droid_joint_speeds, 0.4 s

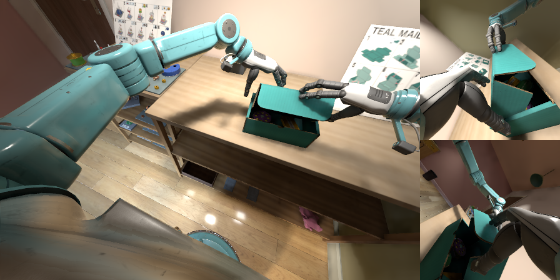R joints 77 47 -56 86 133 -52 -80, 600 -121 955, 30 59 -75, -6 80 60, 96, tips 15 -8 122, 21 99 126, 4 107 125. L joints 99 24 -78 64 113 -53 -40, 658 30 930, 8 -26 -96, -31 91 -27, 96, tips 15 12 123, 22 -106 124, 4 -106 125. Torso joints 187. Base. Camera 188 29 1229, 53 24 -81, 40 -92 0

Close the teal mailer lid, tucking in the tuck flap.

[0.27, 0.40, -0.32, 0.67, -0.60, 0.47, 0.88, 0.03, 0.000, 0.000, 0.000, -0.001, -0.006, 0.002, 0.000, 0.000, 0.000, -0.03, 0.01, -0.01, 0.04, -0.03, 0.02, 0.01, 0.00, 0.000, 0.000, 0.000, 0.000, 0.000, 0.000, 0.000, 0.000, 0.000, 0.000, 0.000, 0.000, 0.000]
